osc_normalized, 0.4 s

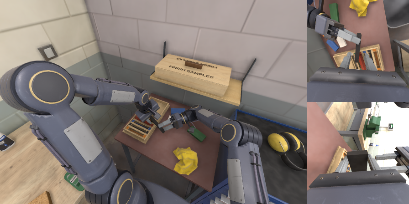R 434 199 151, -66 68 -32, -30 15 94, 57. L 420 249 221, 31 -14 -94, -86 39 -34, 40. Base. Camera 45 41 777, 62 34 -70, 48 -88 0

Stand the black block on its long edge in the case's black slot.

[-0.003, 0.001, 0.001, 0.004, -0.008, -0.001, 0.14, 0.011, -0.003, -0.036, 0.000, 0.000, 0.000, 0.27, 0.000, 0.000, 0.000]
